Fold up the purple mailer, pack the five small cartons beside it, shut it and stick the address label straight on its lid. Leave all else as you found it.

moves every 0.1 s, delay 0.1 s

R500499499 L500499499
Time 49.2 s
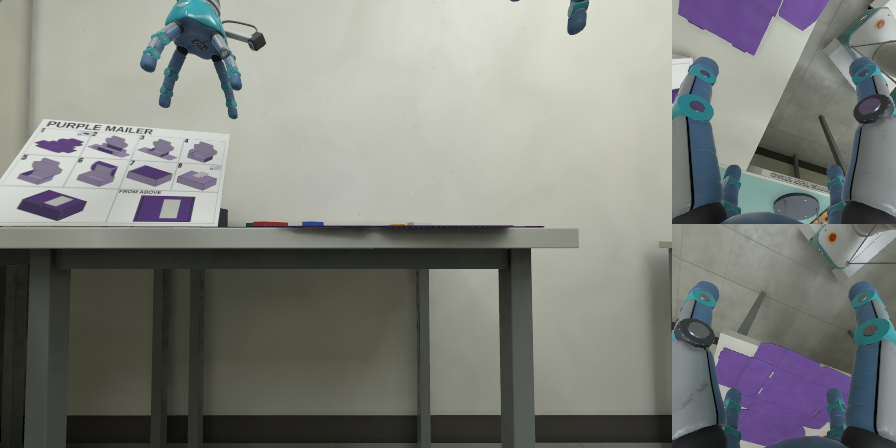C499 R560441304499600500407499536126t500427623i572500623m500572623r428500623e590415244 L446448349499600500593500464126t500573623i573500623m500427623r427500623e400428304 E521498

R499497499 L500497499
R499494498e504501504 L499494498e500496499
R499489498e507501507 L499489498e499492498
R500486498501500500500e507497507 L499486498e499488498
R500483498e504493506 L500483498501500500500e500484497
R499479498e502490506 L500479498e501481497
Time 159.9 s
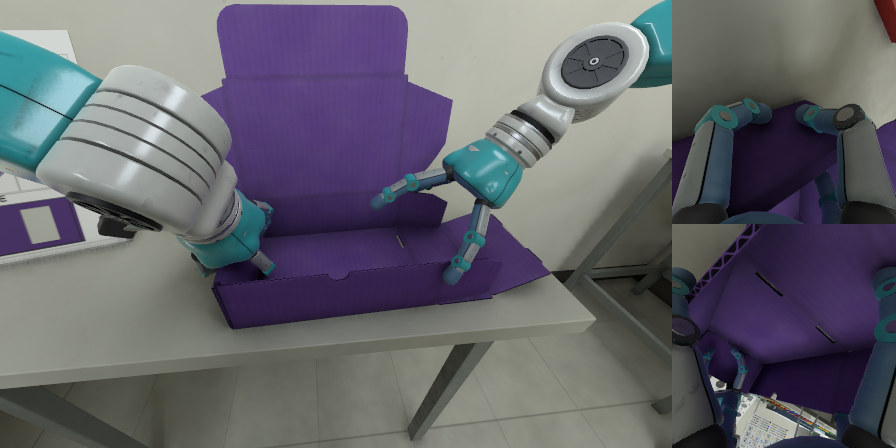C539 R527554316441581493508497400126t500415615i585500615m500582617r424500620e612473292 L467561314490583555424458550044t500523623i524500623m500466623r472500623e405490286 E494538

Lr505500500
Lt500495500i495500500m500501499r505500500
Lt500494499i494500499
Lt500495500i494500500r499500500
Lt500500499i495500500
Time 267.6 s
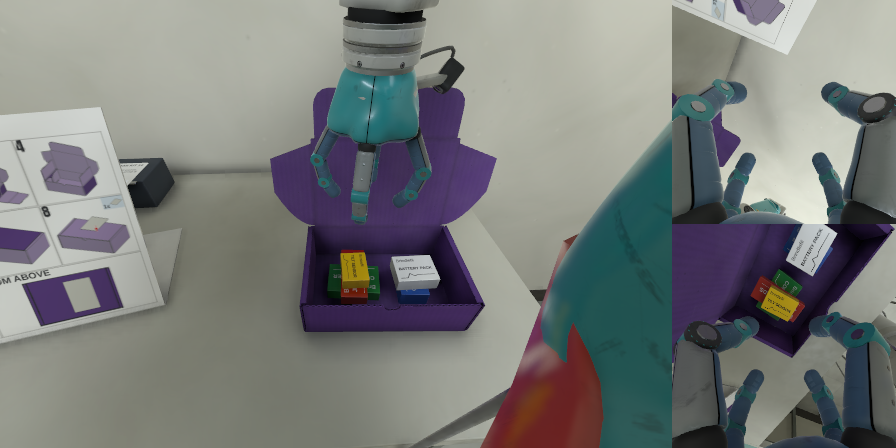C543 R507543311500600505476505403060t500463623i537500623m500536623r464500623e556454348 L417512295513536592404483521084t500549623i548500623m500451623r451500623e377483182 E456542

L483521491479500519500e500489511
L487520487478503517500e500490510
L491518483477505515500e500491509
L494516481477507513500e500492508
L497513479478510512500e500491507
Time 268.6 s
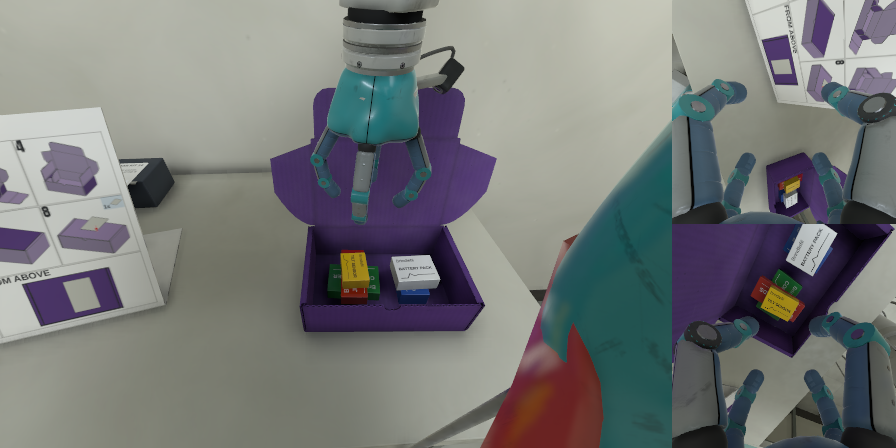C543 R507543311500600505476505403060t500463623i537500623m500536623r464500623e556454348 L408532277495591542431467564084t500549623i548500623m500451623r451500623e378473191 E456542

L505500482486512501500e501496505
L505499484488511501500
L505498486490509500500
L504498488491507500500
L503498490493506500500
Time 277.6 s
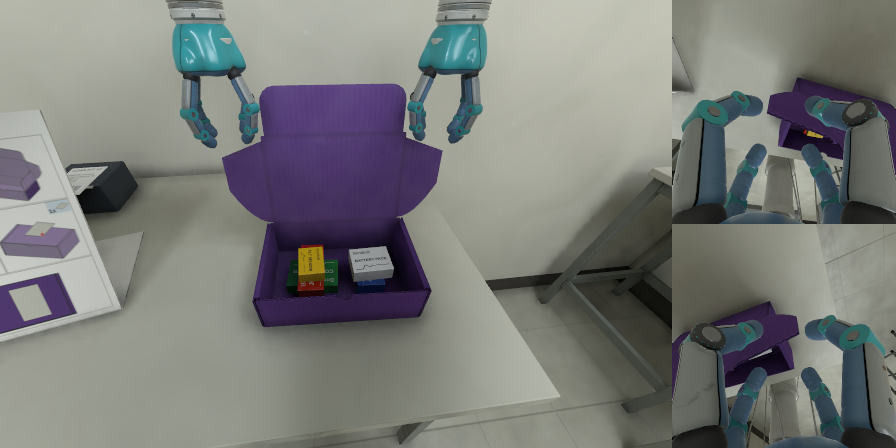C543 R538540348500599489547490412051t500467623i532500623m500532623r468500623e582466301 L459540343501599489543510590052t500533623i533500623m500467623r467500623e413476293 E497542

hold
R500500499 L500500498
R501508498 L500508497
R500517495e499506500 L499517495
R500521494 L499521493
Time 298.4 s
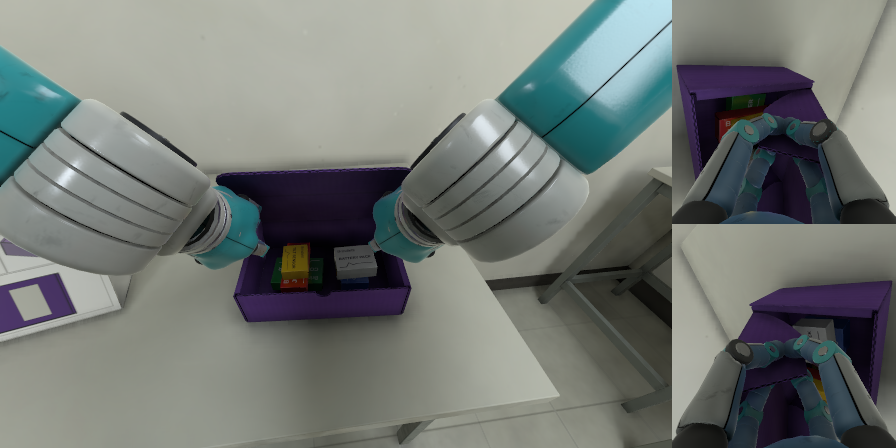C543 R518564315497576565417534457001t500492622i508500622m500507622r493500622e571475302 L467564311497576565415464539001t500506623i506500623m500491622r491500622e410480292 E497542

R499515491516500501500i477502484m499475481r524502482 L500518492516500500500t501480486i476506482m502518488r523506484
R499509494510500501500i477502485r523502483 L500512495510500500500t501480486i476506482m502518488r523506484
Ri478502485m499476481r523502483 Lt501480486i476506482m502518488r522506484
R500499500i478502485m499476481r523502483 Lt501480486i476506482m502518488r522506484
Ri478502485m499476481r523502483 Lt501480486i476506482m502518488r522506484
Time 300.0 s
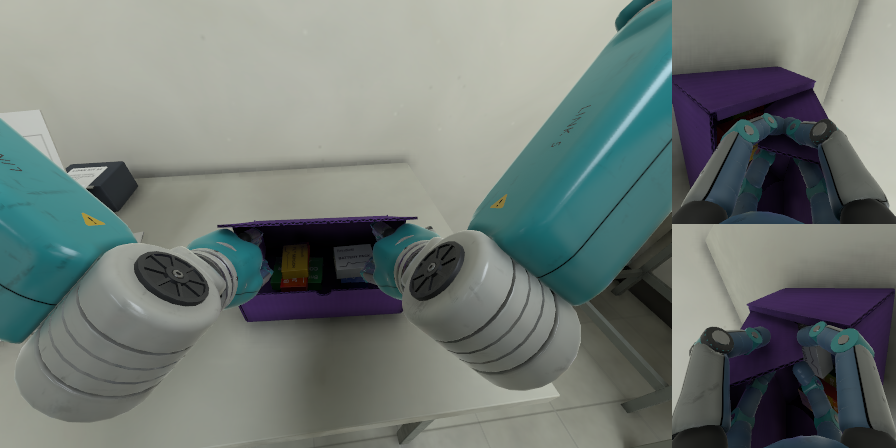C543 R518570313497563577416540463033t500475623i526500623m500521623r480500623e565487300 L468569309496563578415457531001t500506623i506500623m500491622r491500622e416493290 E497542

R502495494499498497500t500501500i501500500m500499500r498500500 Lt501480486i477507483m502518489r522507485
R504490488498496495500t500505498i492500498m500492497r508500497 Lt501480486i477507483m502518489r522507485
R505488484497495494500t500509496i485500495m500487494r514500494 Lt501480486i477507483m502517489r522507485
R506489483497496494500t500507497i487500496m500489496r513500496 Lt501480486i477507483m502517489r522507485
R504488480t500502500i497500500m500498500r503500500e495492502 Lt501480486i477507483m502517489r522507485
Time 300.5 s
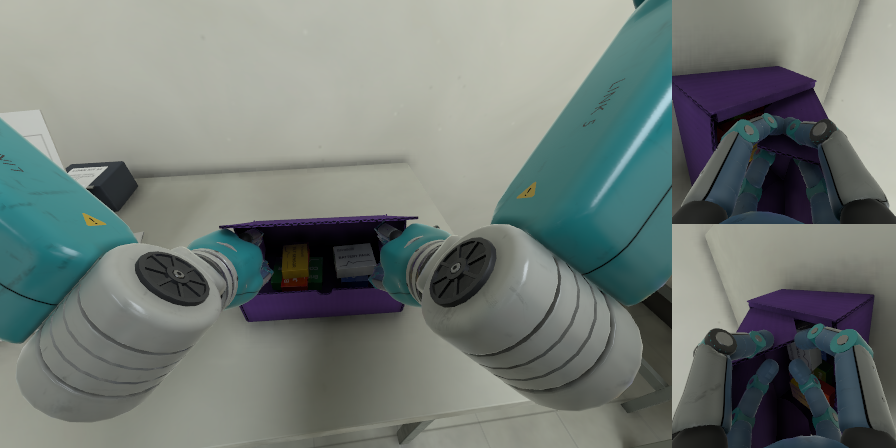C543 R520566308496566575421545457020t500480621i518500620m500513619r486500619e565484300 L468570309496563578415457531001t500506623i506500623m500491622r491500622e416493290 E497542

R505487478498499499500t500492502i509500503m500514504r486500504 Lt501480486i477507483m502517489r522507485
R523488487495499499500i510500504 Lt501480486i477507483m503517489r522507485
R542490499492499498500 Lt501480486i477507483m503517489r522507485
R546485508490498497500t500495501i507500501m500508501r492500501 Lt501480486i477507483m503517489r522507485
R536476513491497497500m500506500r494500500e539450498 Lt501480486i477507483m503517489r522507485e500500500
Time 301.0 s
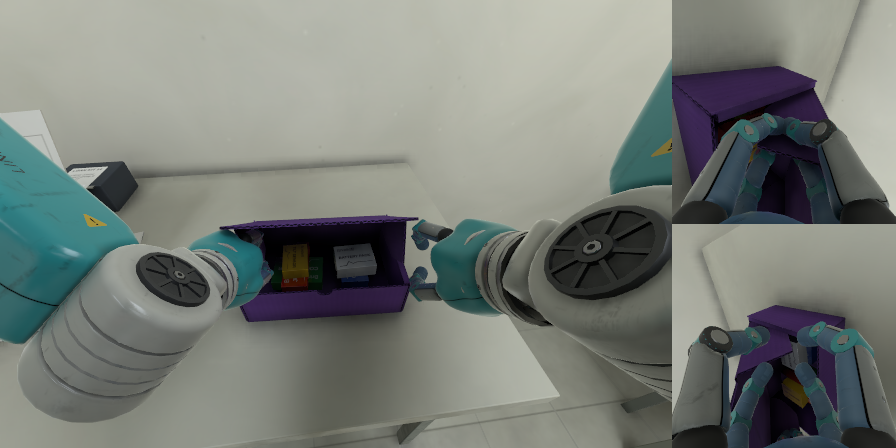C543 R532561302497573569424543451037t500474623i525500623m500524623r476500623e572477302 L468570309496563578415457531001t500506623i506500623m500491622r491500622e416493290 E497542

R516464517493497497500t500495500i506500500m500506500r494500500 Lt501480486i477507483m503517489r522507485
R500456519495497496500 Lt501480486i477507483m503517489r522507485
R492452521496497497500t500494500i506500500m500506501r494500501 Lt501480486i477507483m503517489r522507485
R487453520497497497500t500496500i504500500r496500500 Lt501480486i477507483m503517489r522507485
R474463515497498498500t500494500i506500500m500506500r494500500e484460492 Lt501480486i477507483m503517489r522507485
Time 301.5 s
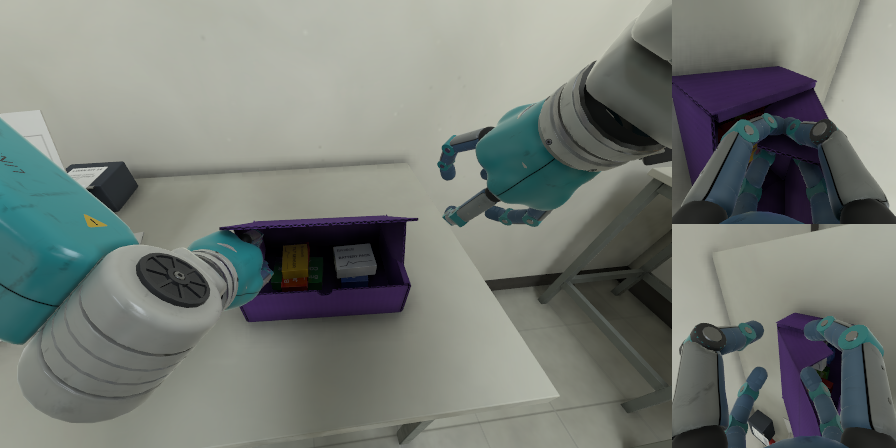C543 R536540312497580560430541442052t500467623i533500623m500532623r468500623e585448298 L468570309496563578415457531001t500506623i506500623m500491622r491500622e416493290 E497542

R460474508496498498500t500497500i504500500r496500500e468473497 Lt501480486i477507483m503517489r522507485
R451483503496499499500t500494500i506500500m500506500r493500500e459486500 Lt501480486i477507483m503517489r522507486
R449489500496500500500t500497500i504500500m500504500r496500500e456494500 Lt501480486i477507483m503517489r522507485
R453497497497500500500t500494500i507500500m500507500r493500500e460504502 Lt501480486i477507483m503517489r522507485
R459504495498500500500t500497500i504500500m500504500r496500500e463510502 Lt501480486i477507483m503517489r522507485
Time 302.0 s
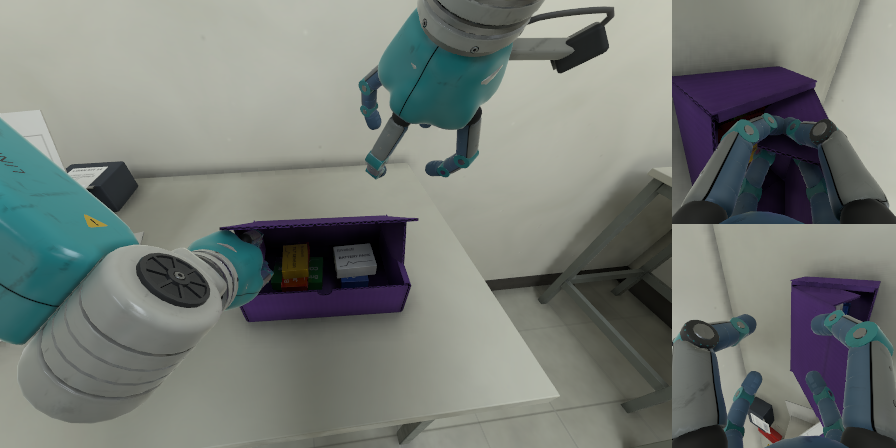C543 R514530315498584554432538438066t500460623i539500623m500539623r461500623e569435296 L468570309496563578415457531001t500506623i506500623m500491622r491500622e416493290 E497542

R466510494t500489500i511500500m500511500r489500500 Lt501480486i477507483m503517489r522508485
R472512493t500482500i518500500m500518500r482500500 Lt501480486i477507483m503517489r522508485
R483508495t500476500i524500500m500524500r476500500 Lt501480486i477507483m503517489r522508485
Rt500477499i521500500m500521500r479500500 Lt501480486i477507483m503517489r522508485
Rt500487499i515500499m500515499r485500499 Lt501480486i477508483m503517489r522508485
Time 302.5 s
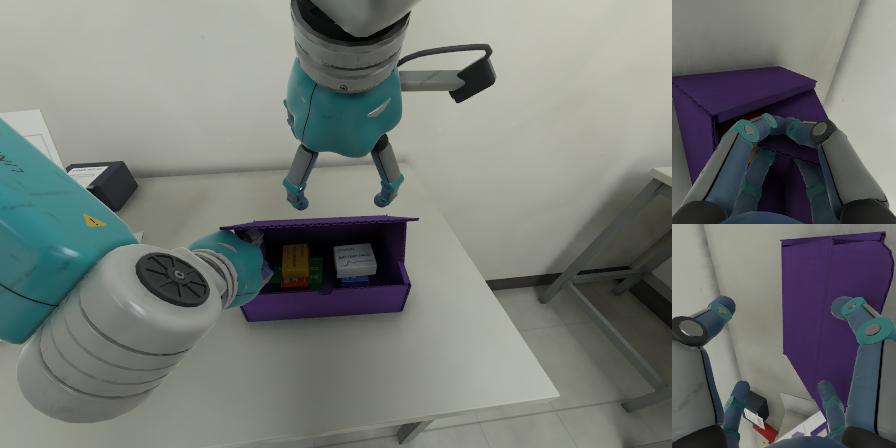C543 R499534313498585553432538437112t500437624i562500624m500562624r438500624e553441297 L468570309496563578415457531001t500506623i506500623m500491622r491500622e416493290 E497542

Lt501480486i477508483m503517489r522508485
Rt500499501 Lt501480486i477508483m503517489r522508486
Rt500499500 Lt501480486i477508483m503517489r522508486
Lt501480486i477508483m503517489r522508486
Lt500489494i488503493m502509495r512503494
Lt500499500i499500500m500501500r501500500
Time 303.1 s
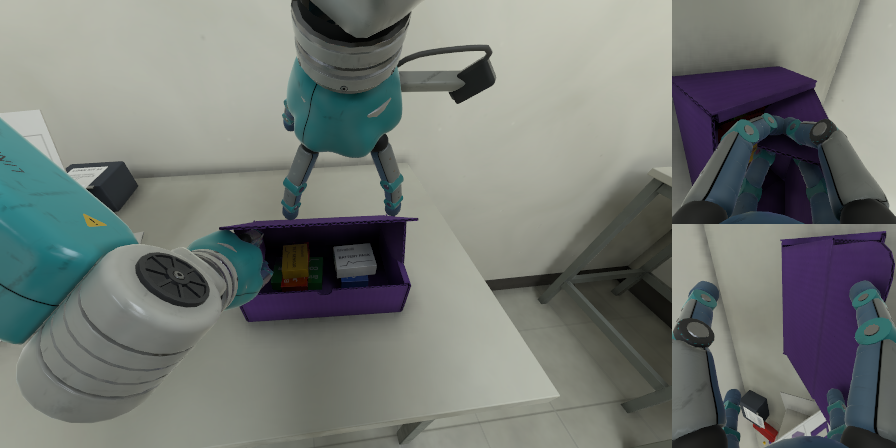C543 R499534313498585553432537437126t500427623i573500623m500573623r427500623e553441297 L468570309496563578415457531002t500506623i507500623m500491622r491500623e416493290 E497542

Lt500501500i501500500m500499500r499500500
Lt500502499i502500499m500498499r498500499
R500499500 Lt500503499i503500499m500497499r497500499
Lt500509499i509500499m500492500r492500500
Lt500516499i516500499m500485500r484500500
Lt500513500i517500499m500489501r488500500
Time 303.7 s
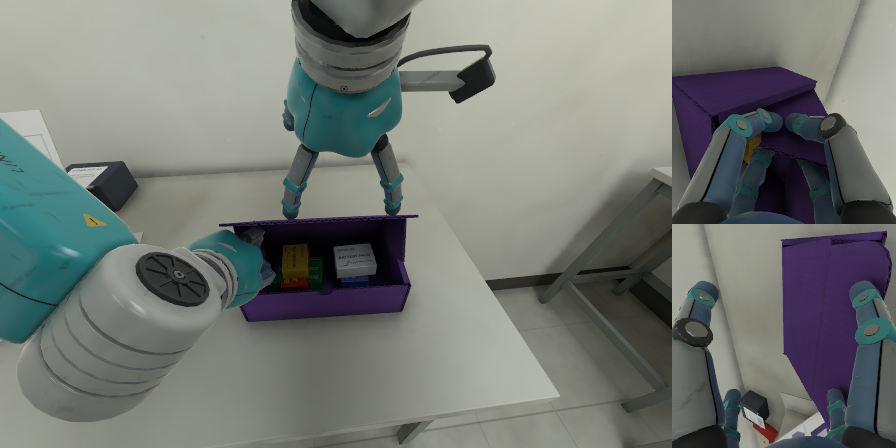C543 R499534313498585553432537437126t500427623i573500623m500573623r427500623e553441297 L468570309496563578415457531015t500514623i513500623m500485622r484500623e416493290 E497542

Lt500507501i514500500m500495501r495500501
Lt500501501i509500500
L501495493499501502500i500500501
L500489482497503505500i495500501r501500500
L501484474497504505500
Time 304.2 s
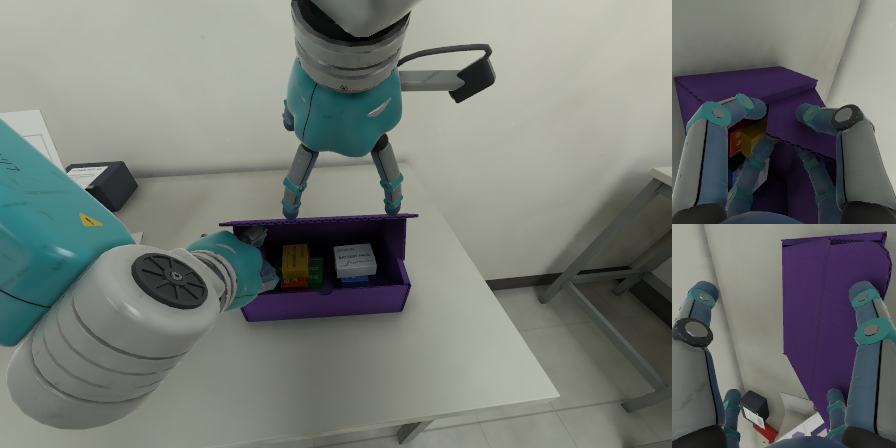C543 R499534313498585553432537437126t500427623i573500623m500573623r427500623e553441297 L468569307496564577416456532032t500523623i528500623m500477623r477500624e416492290 E497542

L501484473i496500500e506498501
L490487479497501501500e495493501
L469491489493501501500e472480500
Ri501500500 L454494502490501501500t500503500i502500500m500497500r497500500e454469496
L453495512489502501500e453462492
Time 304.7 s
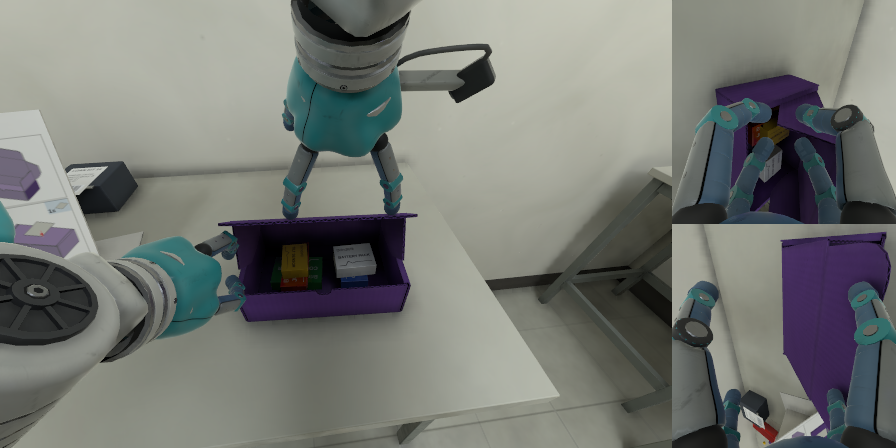C543 R499534313498585553432537437126t500427623i572500623m500573623r427500623e553441297 L459563297496570571420455540032t500523623i524500623m500477623r477500623e412487291 E497542

L465497525489502501500t500505500i505500500m500494500r495500500e464461492
L480499539490502501500e480465495
R500505496498500500500 L490501549491502501500t500506500i506500500m500494500r494500500e494471499
R499517491494499500500 L493501552491502501500
R499526487492499499500 L494501552490502501500t500506500i506500500m500494500r494500500
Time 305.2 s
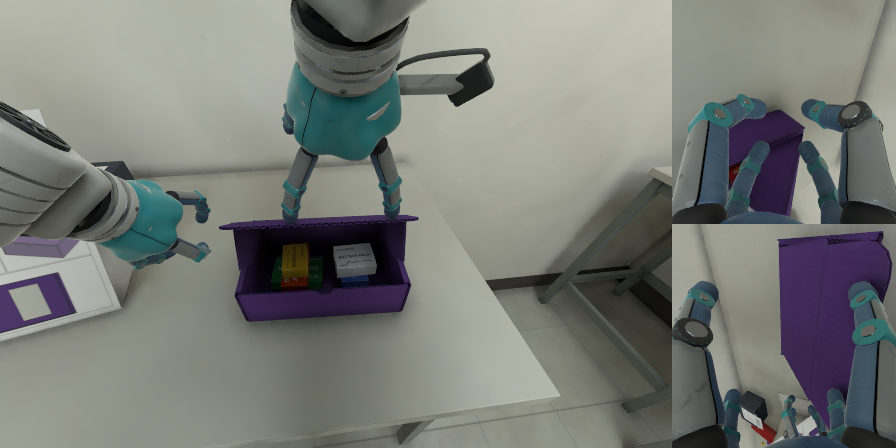C543 R499536312498586551432536436126t500427623i572500624m500573623r427500623e553442297 L446563316497582557422462550046t500530624i530500623m500471623r470500623e397468289 E497542

R500529486491499499500i501500499 L494501551490502501500
R501529487489500500500 L495501551491502500500t500505500i506500500m500494500r494500500
R501530489488500500500 L496501550491502500500e522497508
R501530490488500499500 L506501546492502500500t500506500i506500500m500494500r494500500e525508509
R500530492488500499500 L521502539494502500500
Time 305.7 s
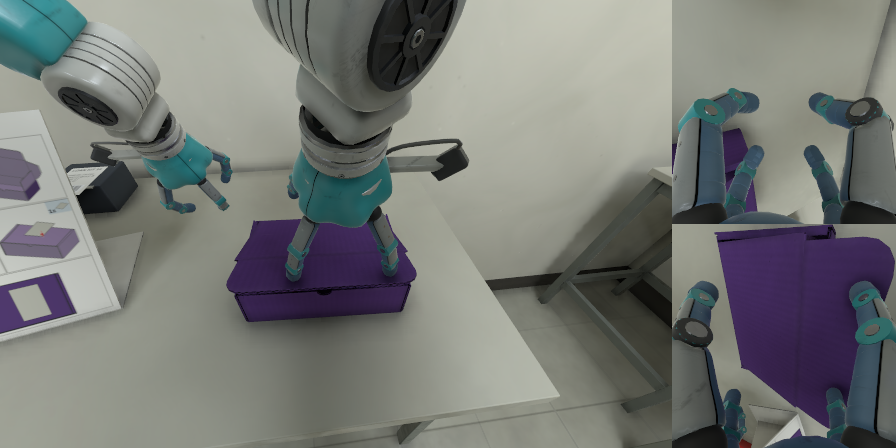C543 R499553305498594533433523430126t500427623i573500623m500572623r427500623e553454300 L443565344497591542424471559060t500537624i537500623m500463623r463500624e405462291 E497542

R500530494488499499500i500500501 L535504526t500506500i506500500m500494500r494500500
R501530495488499499500 L545503514499501501500m500495500
R501530497488500499500m500502499 L551503506t500505500i506500500m500493500r494500500
R500529499487500499500i499500500 L552503504500500500500m500495500e542517502
R500524500492500500500 L551503504t500506500i506500500m500494500r493500500e544518500
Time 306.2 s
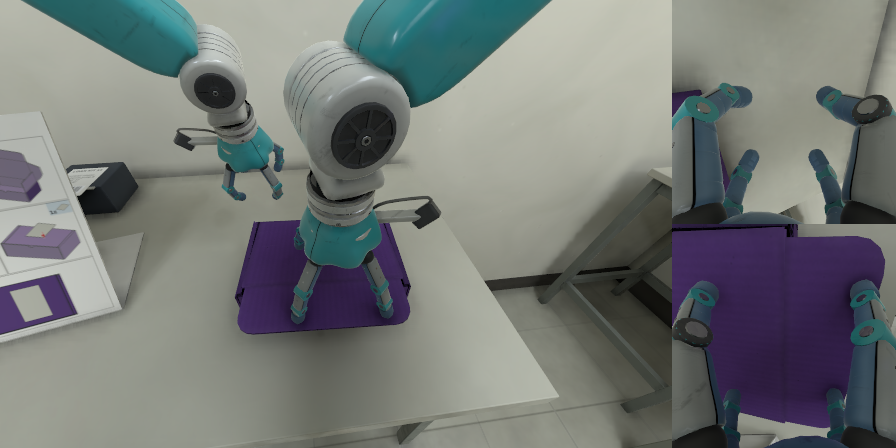C543 R499570302500599510433508426126t500427623i574500623m500573623r427500623e554468301 L465568354498593538426473562076t500545624i544500623m500455623r456500624e423471295 E497542

R500515499502500501500m500501500e493509498 L551503505i505500500e544521496
R500509498510500501500i499500500 L548507503t500506500i507500500m500494500r494500500
R500507499513500500500 L542513500i505500500
R500508500514500500500i498500501 L531517495t500505500i505500500m500495500r495500500
R500508501514500501500m500499501 L517516488
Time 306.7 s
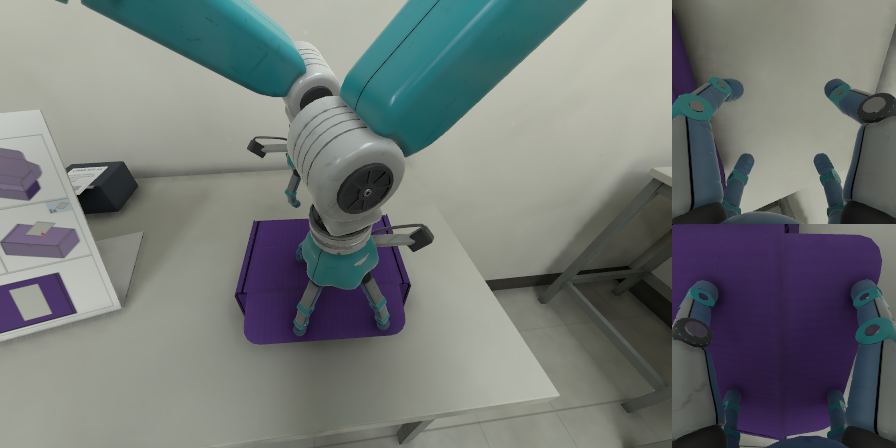C543 R499577303499598519433513427126t500427623i574500623m500574623r427500623e551473300 L490573356498593537426474562090t500552624i552500623m500448624r448500624e446484292 E497542

R500505500512500501500i498500501r501500501 L506510489
R500502497509500500500 L501504494
R500500492506500500500t500501501i497500501m500498501
R501498486505500501500
R501497484502500500500m500497501 L500498499
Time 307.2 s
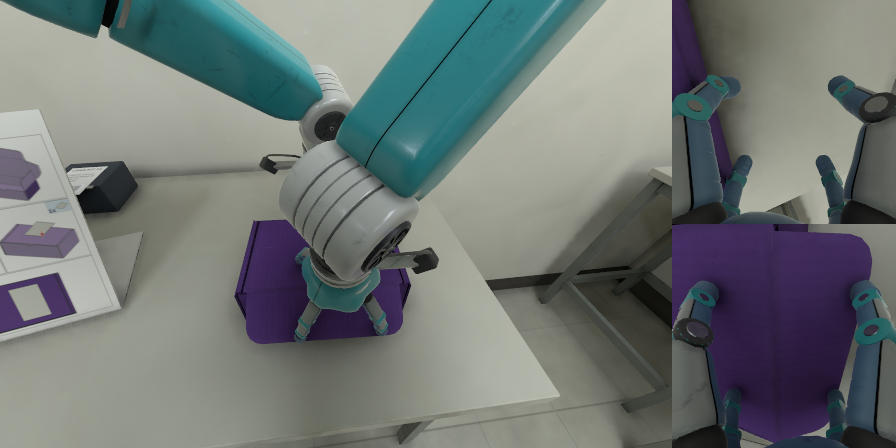C543 R499578301498594534433524429126t500427623i573500623m500574623r427500623e547475299 L493577352498593538426473561095t500555624i554500623m500446624r446500624e450488290 E497542

R501496485499501500500
R500496489498501500500m500498500
R501497493498500500500i500500501m500500499
R501498496498500500500i501500500
R500498498499500500500
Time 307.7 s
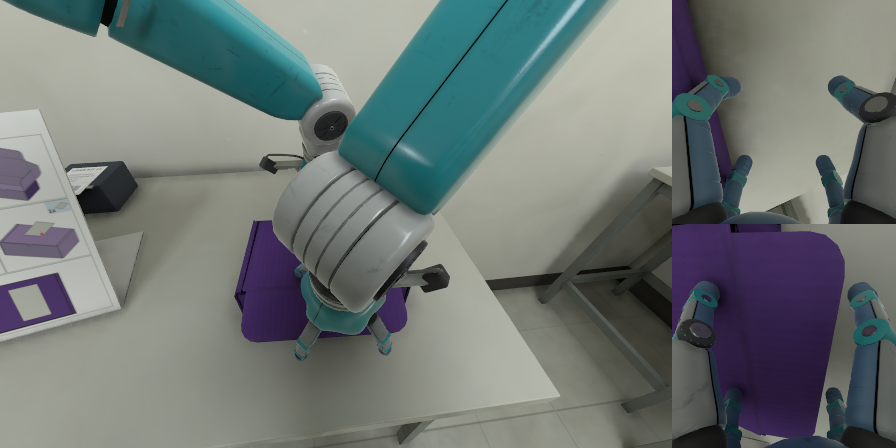C543 R500577295498595532433522429126t500428624i572500624m500571623r427500623e547475299 L493577352498593538426473561096t500555624i554500623m500446624r446500624e450487290 E497542

Rm500501500
Rt500500499m500501500r500500499
hold
R500497502503500500500
R500495507510500500500
R499492511515500501500
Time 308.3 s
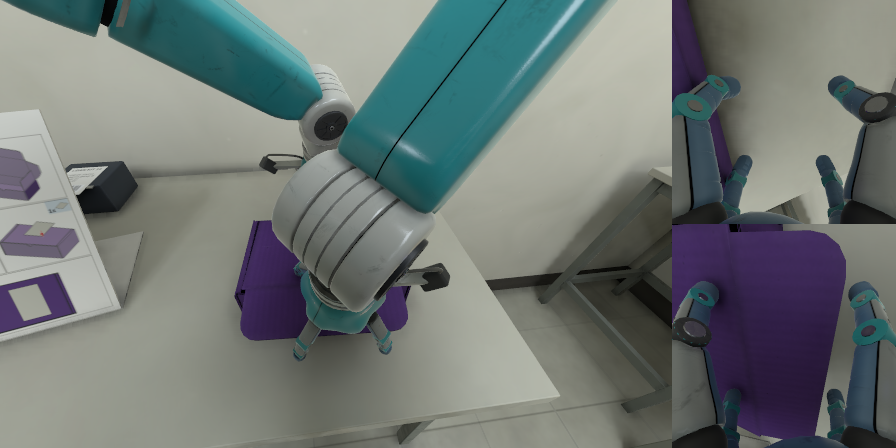C543 R500576296498594534433524430126t500428623i572500624m500573623r427500623e547475299 L493577352498593538426473561096t500555624i554500623m500446624r446500624e450487290 E497542

R499489513516500501500r500500501
R499486514514500501500
R499485516511500501500e495492499
R499486519i499500500e500487501 Lm500497499
R499487521500500500500 L502500496499500500500
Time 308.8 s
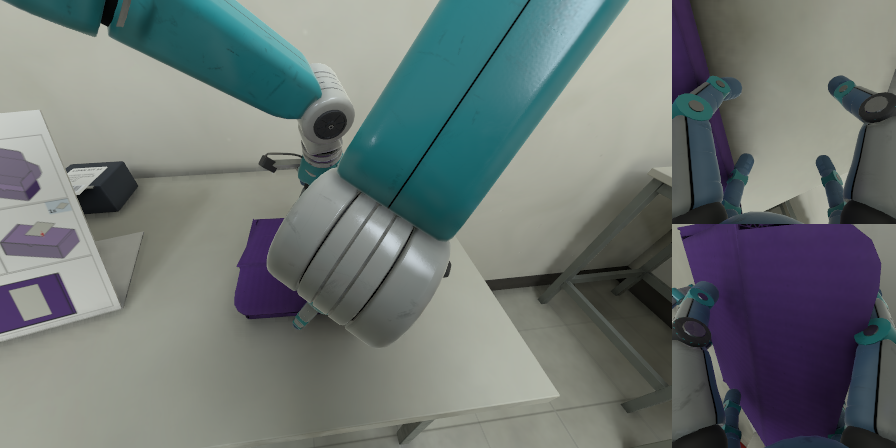C543 R499570303497583555433539437126t500428623i574500623m500574622r427500623e543473298 L493577353498592538426473561093t500555624i553500624m500449624r446500624e450488290 E497542

R499489525496500499500 Li503500499m500495499
R500493528494501499500t500500501i497500502m500497502 Lm500493499
R499497527494501500500r501500500 Li504500499
R499500526494500500500m500495503r503500501 Li505500499m500492499
R500502521493500500500t500504502i496500501r504500501 Li506500499m500491498
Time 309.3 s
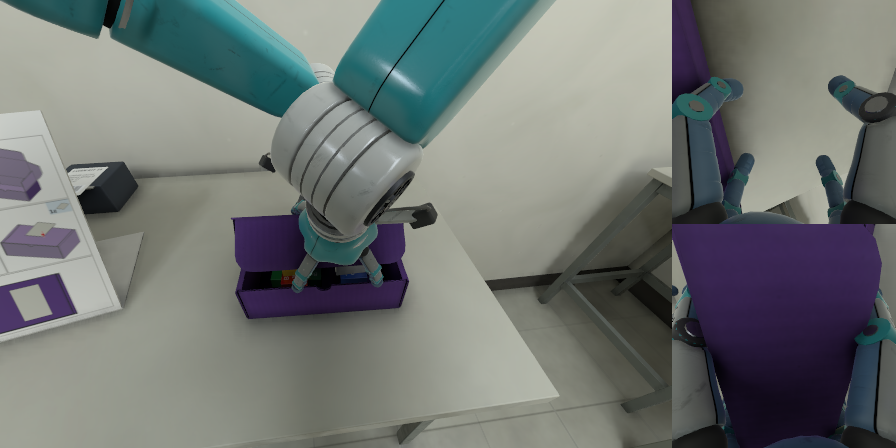C543 R498567314497587549433535434126t500424622i575500623m500575622r424500622e547467300 L493577353498592538425473561092t500555624i552500623m500449624r446500624e450488290 E497542

R501503515492501499500t500504502r504500502
R501505508492501499500t500503501m500494502r504500501 L496497502i507500499m500490498
R501505504492500500500t500503501i498500501m500493502r503500501 L484489512m500489498
R501505502491500500500 L469483516i503500499
R501507501490501500500m500495502 L456481510i498500500m500501500e462473513
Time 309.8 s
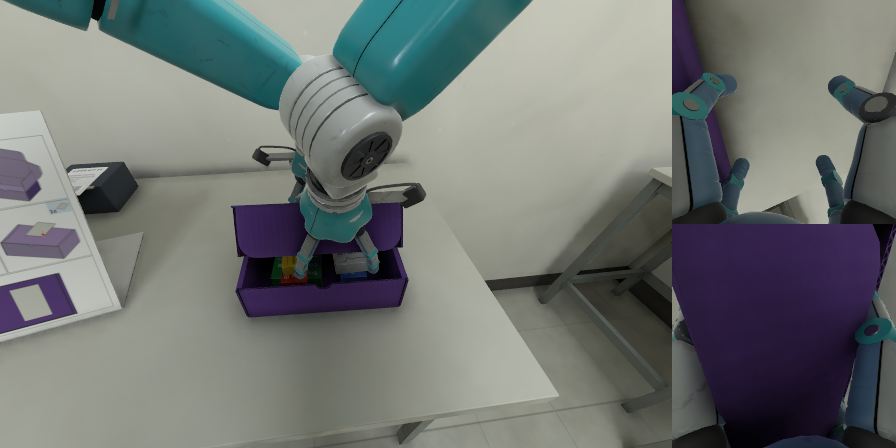C543 R498568319498592538434527430126t500425622i572500623m500572623r425500622e549467300 L488574357498593538425473561101t500555624i558500623m500440622r446500624e448487291 E497542

R501508499489501500500t500505502r506500503 L449484501m500505501e455467512
R501507497488500500500t500507503m500497502r508500504 L445487496
R501508495488500500500t500510504i499500501m500498501r511500505e504508501 L446490493m500504501
R501508494488501500500t500511504r512500505e502507500 L445491493
R501507495488501499500t500511504r513500505e503508500 L446492492
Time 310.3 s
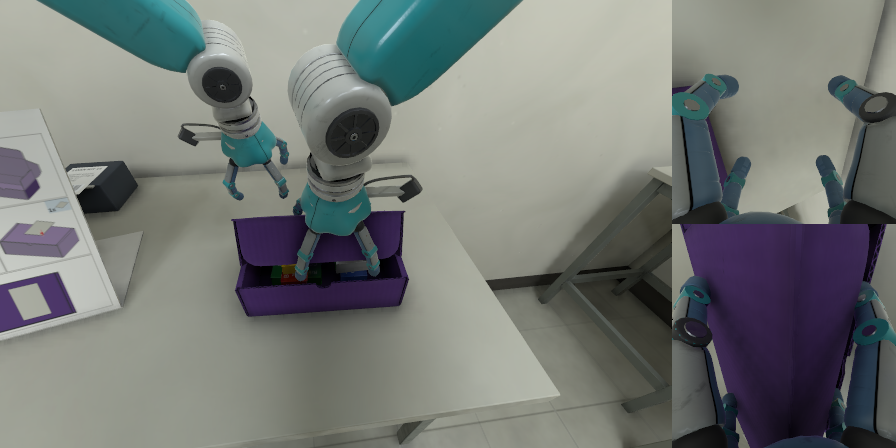C543 R498570318499597525434518427126t500424622i572500624m500572624r423500621e550467301 L460567356498593538426473561097t500555624i556500623m500444623r446500624e425472296 E497542

R501506494488500500500t500510504i499500500r513500505e506511501 L446491493
R501507491489500500500t500510504r513500505 L458495492
R500503492490501500500m500498501 L479494497
R500503490491500500500t500506502
R501504490492500500500i501500500m500499500
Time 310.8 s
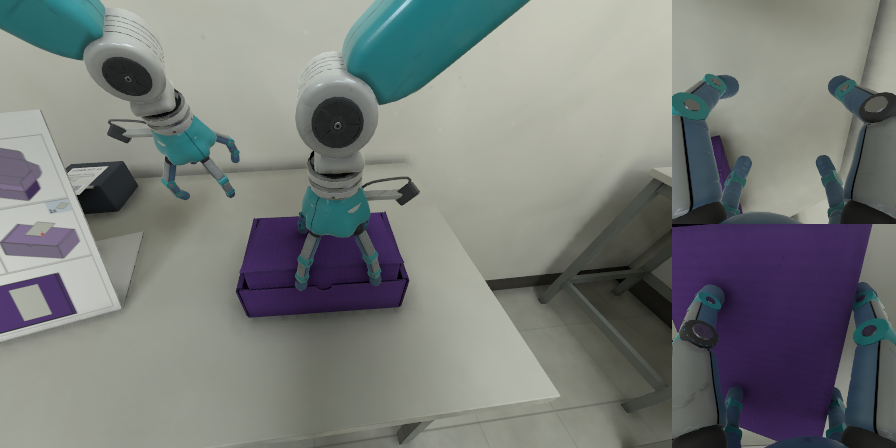C543 R499572315500600509433507426126t500432625i571500624m500571624r431500625e552471301 L441564353498593537425474561096t500555624i556500623m500445623r446500624e408465292 E497542

R501505492493500500500t500501500m500501500r505500502
R500505493495500500500t500500499m500502499r503500501
R500505494496500500500t500499499r503500501 L500499499
R500504496t500498499r502500500
Rt500497499m500501499r502500500
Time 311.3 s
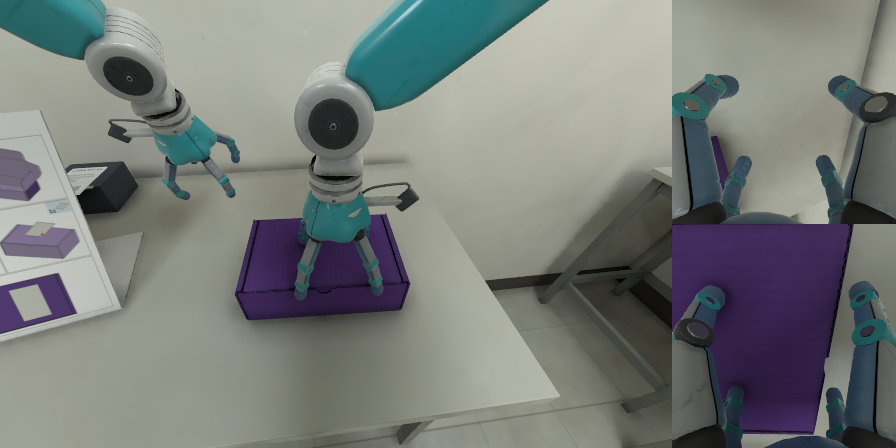C543 R499574313500600501433501425126t500432624i573500624m500572624r431500625e553475301 L441564353498593537425474561096t500555624i556500623m500445623r446500624e407465292 E497542

R500503497t500497499r501500500
Rt500497499
Rt500497499r501500500
Rr500500501
R502493498500499499500t500509500i492500500m500491500r508500500 L503497488499500500500t500493499i491500500m500509500r507500499
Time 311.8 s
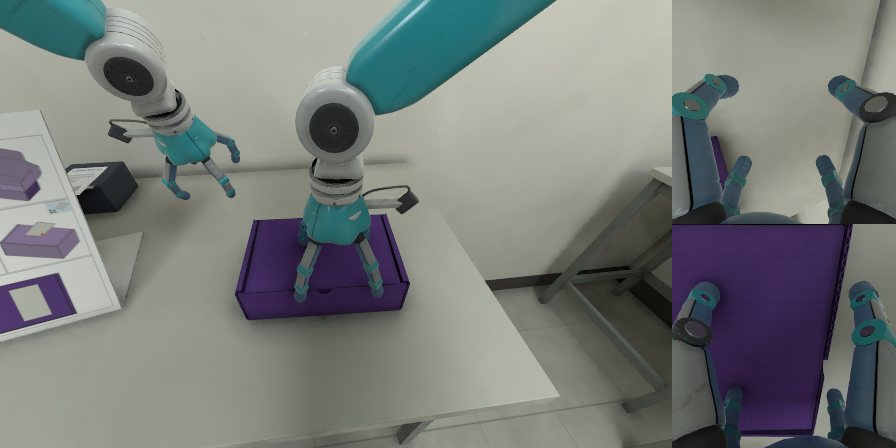C543 R499575313500600501433500425126t500428623i573500624m500572623r429500624e553476301 L441565353498593537425474561096t500555624i556500623m500445623r446500624e408465293 E497542

R507480497502498497500t500513500i488500499m500487500r511500499 L509493469495500500500t500489499i487500500m500512500r511500499
R515474497505495495500t500512500i490500499m500488500 L513490454492499500500t500490500i487500501m500512500r511500500e496478497
R525479497509493492500t500508500i491500499m500489500r509500499 L515489450492499500500t500493500i488500500m500512500r512500500
R531486497511491490500t500506500i489500500m500488500r511500500e497471499 L513490449492499500500t500496500i488500500m500512500r512500500
R532488497512490489500t500505500i488500500m500488500r512500500 L512491449492499499500t500496500i488500500m500512500r512500500
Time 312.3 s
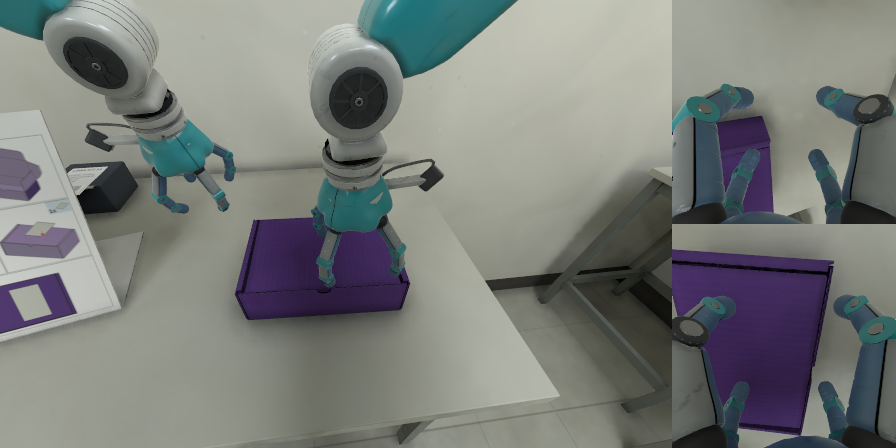C543 R507566312509599511440514421101t500443623i558500623m500556623r443500623e555466301 L446561334498596527425480563070t500543623i540500623m500460623r459500623e406458292 E497542

R532489497512490489500t500505500i488500500m500489500r512500500 L511491448492499499500t500489500i488500500m500512500r512500500
R534489496512490489500t500506500i488500500m500488500r512500500 L509490448493500500500t500488500i488500500m500512500r512500500
R536489495512490489500t500507500i488500500m500488500r512500500 L508490448493500500500t500488500i488500500m500512500r512500500e498489497
R538490495512490489500t500508500i488500500m500488500r512500500 L507490448494500499500t500488500i492500500m500508500r511500500e498490497
R541491494512491489500t500509500i488500500m500488500r512500500 L506490448494500499500t500488500i495500500m500506500r505500500e497493497
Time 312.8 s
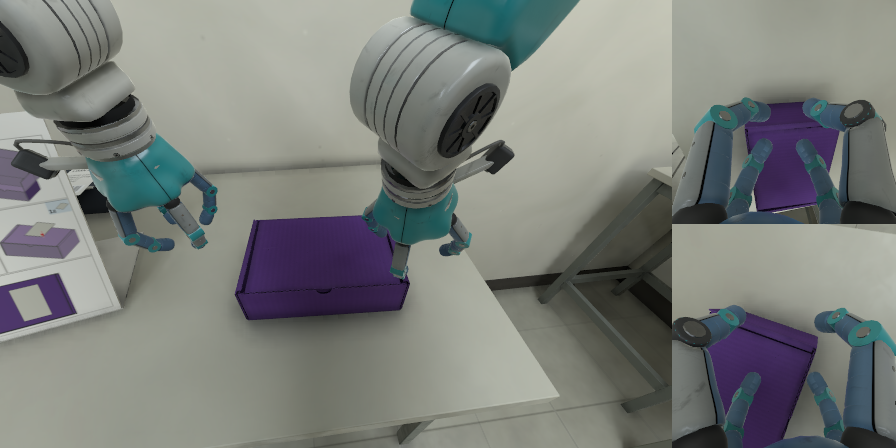C543 R525561311523591535462542418074t500452623i540500623m500539623r461500623e553454300 L451557306498599515424489564038t500529623i523500623m500477623r476500623e403451289 E497542

R545492492512491489500t500509500i488500500m500488500r512500500e507500501 L506491448494500499500t500496500i497500499m500503499r502500499e498496498
R549493490511491489500t500512500i487500500m500487500r512500500e525512506 L505492460495500500500t500494497i487500495m500513495r512500495
R552496489511491490500t500512500i489500500m500494500r508500500e539523508 L503495480t500497500i498500500m500502500r502500500
R554498488510492491500t500513500i494500500m500494500r506500500e548528506 Lt500494498i493500497m500507497r507500497
R553498487509492492500t500513500i496500500m500496500r504500500e550530501 Lt500488495i487500493m500514493r514500493
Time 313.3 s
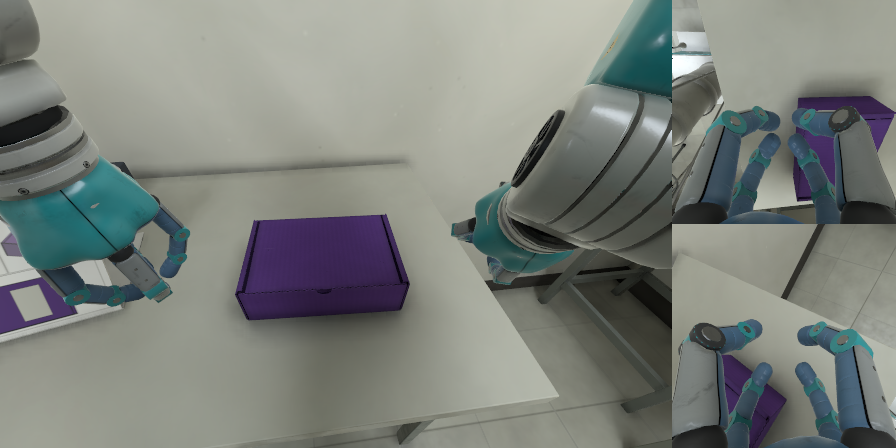C543 R552558307532575558486564425042t500469623i523500624m500524624r476500623e562456302 L453553287499600508424494565019t500518622i515500622m500486622r485500622e403448289 E497542

R552498487509493492500t500505498i491500497m500490497r510500497e553530497 Lt500499500i499500500m500500501r501500500
R553499486510493492500t500513494i477500489m500477489r523500489e555530492 Lt500504503i507500504m500492504r493500504
R554499486509493492500t500504499i496500498m500496498r504500498e557528485
R553499487509493492500t500509497i493500496m500492496r507500496e560523479 Lm500494502
R553500487509493492500t500495503i510500505m500510505r490500505e571522466
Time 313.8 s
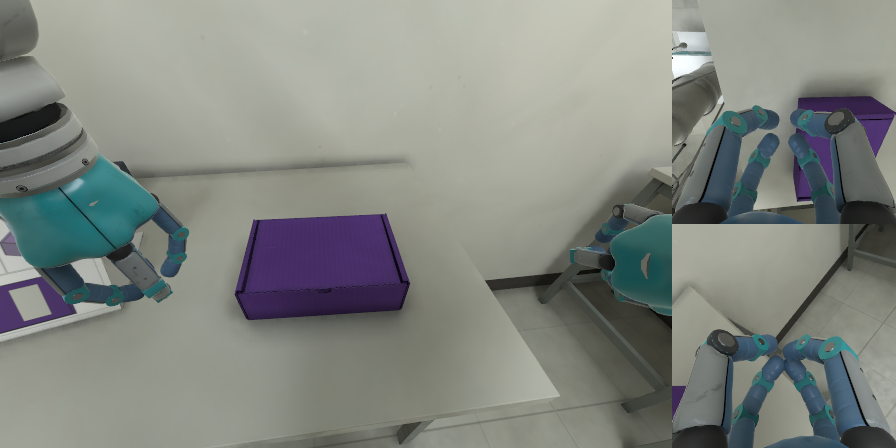C543 R580557300533560573506576435014t500483621i510500619m500510619r490500618e592471299 L453553287499600507424495565020t500517623i516500623m500484623r484500623e403448289 E497542

R553499487509492493500t500496502i510500504m500510504r490500504e574517453
R555499487510492492500t500496503r490500504e572510444
R553499487510492492500t500499501i505500502e559502444
R541498490508494494500e538499457
R520498495e516499479
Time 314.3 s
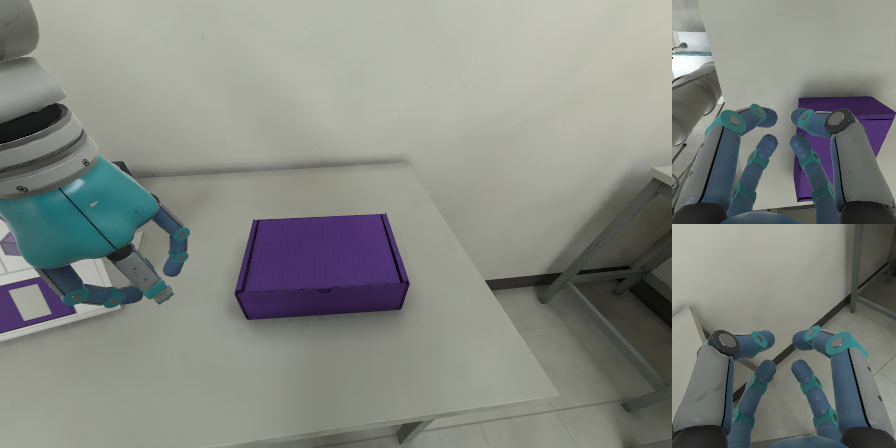C543 R609557294531542585525583450026t500480623i520500623m500519623r480500623e627478274 L453553287499600507424495565022t500518623i517500623m500482623r483500623e403448289 E497542

hold
hold
R499499500500500500500
R500498499 B500500502
B499500508
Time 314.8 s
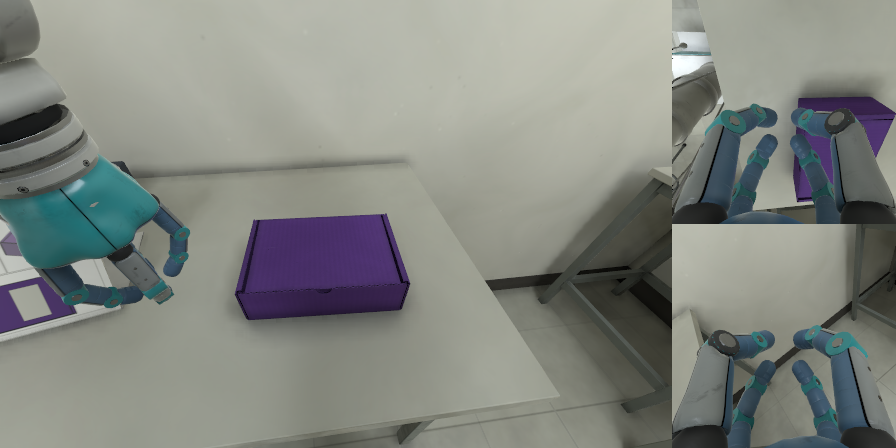C543 R611557293530540587527584452027t500480623i520500623m500520623r480500623e632477269 L453553287499600507424495565022t500518623i517500623m500482623r483500623e403448289 E497542

B498500518
B497500529
R500499499 B496501537
R499499500 B495502544
B494503553
